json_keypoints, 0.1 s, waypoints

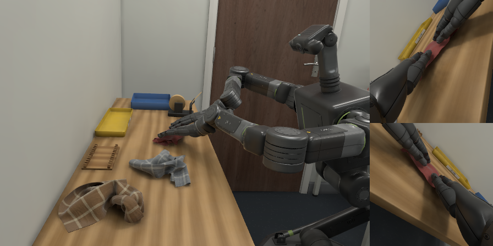R 554 -186 776, 22 -7 -97, 98 2 22, 29, tips 55 104 74, 27 144 96, 4 151 104, -18 145 98, -40 123 85. L 614 -37 777, 20 -11 -97, -69 69 -22, 29, tips 56 -104 74, 26 -144 96, 4 -152 104, -17 -145 97, -40 -123 85. Base. Camera 710 983 1231, -9 -94 -32, -100 8 6
{"right": {"points": [527.9, -177.8, 893.0, 530.0, -186.4, 770.8, 577.9, -185.6, 781.4], "thumb": [55.5, 103.7, 74.1], "index": [27.0, 144.1, 96.3], "middle": [4.1, 151.5, 104.0], "ring": [-17.6, 145.2, 97.6], "little": [-39.8, 123.2, 85.0]}, "left": {"points": [589.7, -24.8, 893.6, 596.9, -20.7, 771.5, 630.7, -54.2, 782.1], "thumb": [55.9, -104.1, 73.9], "index": [26.4, -144.0, 95.9], "middle": [4.4, -151.9, 103.6], "ring": [-17.5, -145.1, 97.2], "little": [-39.8, -122.5, 85.0]}, "base": [0.0, 0.0, 0.000]}

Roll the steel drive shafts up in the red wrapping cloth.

{"right": {"points": [530.0, -178.8, 892.6, 531.9, -187.1, 770.5, 579.0, -186.6, 780.7], "thumb": [55.5, 103.7, 74.2], "index": [26.8, 143.1, 97.2], "middle": [4.9, 151.5, 104.0], "ring": [-17.6, 145.1, 97.8], "little": [-39.7, 123.1, 85.0]}, "left": {"points": [592.4, -26.7, 893.5, 599.0, -21.9, 771.4, 632.6, -55.2, 781.5], "thumb": [56.0, -103.6, 74.2], "index": [27.1, -142.6, 97.9], "middle": [4.3, -151.8, 104.2], "ring": [-18.1, -145.0, 97.0], "little": [-39.8, -123.3, 84.7]}, "base": [0.6, -0.8, 0.000]}
